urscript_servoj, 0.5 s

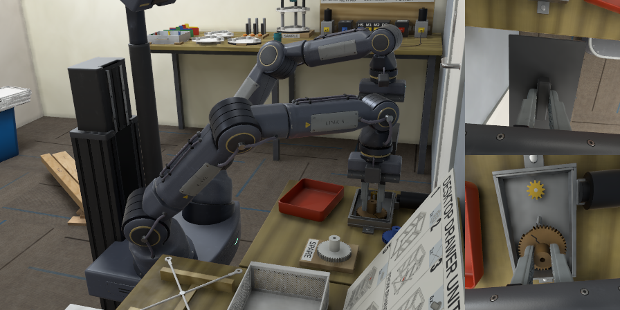R joints -18 46 16 58 -29 88 -56, 553 -38 34, 0 0 -100, 100 -1 0, 21. L joints -6 34 14 49 -28 103 -77, 544 208 142, 0 0 -100, -100 0 0, 15. Torso joints 272. Base. Camera 627 -1105 598, -33 86 -38, 94 34 -5
servoj([-0.3091, 0.8042, 0.2809, 1.0125, -0.5032, 1.5386, -0.9755]) # right
rq_move(207) # right
servoj([-0.1127, 0.5856, 0.2449, 0.8560, -0.4803, 1.8029, -1.3415]) # left
rq_move(220) # left
set_torso([0.272])
set_base([0.000, 0.000, 0.0000])

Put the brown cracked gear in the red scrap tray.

servoj([-0.3584, 0.7461, 0.2898, 0.9687, -0.4866, 1.6465, -0.9620]) # right
rq_move(255) # right
servoj([-0.1130, 0.5846, 0.2450, 0.8565, -0.4804, 1.8033, -1.3412]) # left
rq_move(254) # left
